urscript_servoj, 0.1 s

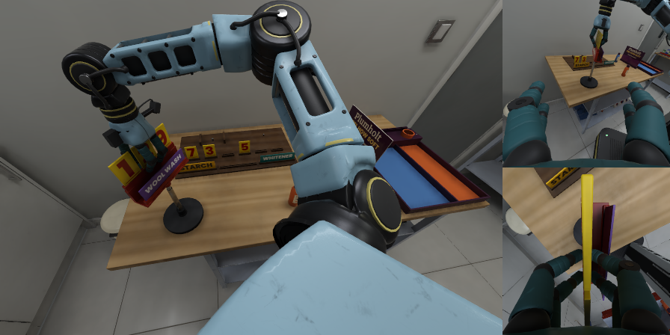R joints -54 144 60 92 -62 83 31, 501 -176 1095, 0 0 -100, -97 -26 0, 3, tips 19 -10 130, 19 10 131, -19 10 131, -19 -10 131. L joints 9 54 10 100 -53 83 -143, 455 262 1114, 19 -95 -26, -95 -24 18, 112, tips 19 66 131, 19 -66 131, -19 -66 131, -19 66 131. Torso joints 727. Base. Head -54 47. Camera 101 -64 1427, 40 -55 -73, -81 -59 0
servoj([-0.9450, 2.5138, 1.0388, 1.5992, -1.0798, 1.4438, 0.5429]) # right
rq_move(247) # right
set_thumb([0.019, -0.010, 0.130]) # right
set_index([0.019, 0.010, 0.131]) # right
set_middle([-0.019, 0.010, 0.131]) # right
set_ring([-0.019, -0.010, 0.131]) # right
servoj([0.1635, 0.9493, 0.1717, 1.7507, -0.9324, 1.4504, -2.4916]) # left
rq_move(0) # left
set_thumb([0.019, 0.066, 0.131]) # left
set_index([0.019, -0.066, 0.131]) # left
set_middle([-0.019, -0.066, 0.131]) # left
set_ring([-0.019, 0.066, 0.131]) # left
set_torso([0.727])
set_base([0.000, 0.000, 0.0000])
set_head([-0.9415, 0.8218])

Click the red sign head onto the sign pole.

servoj([-0.9487, 2.5120, 1.0345, 1.6045, -1.0834, 1.4369, 0.5446]) # right
rq_move(255) # right
set_thumb([0.019, 0.017, 0.114]) # right
set_index([0.019, -0.029, 0.099]) # right
set_middle([-0.019, -0.031, 0.097]) # right
set_ring([-0.019, 0.030, 0.098]) # right
servoj([0.1627, 0.9493, 0.1724, 1.7511, -0.9324, 1.4504, -2.4917]) # left
set_base([0.000, 0.000, -0.0001])
set_head([-0.9401, 0.8215])
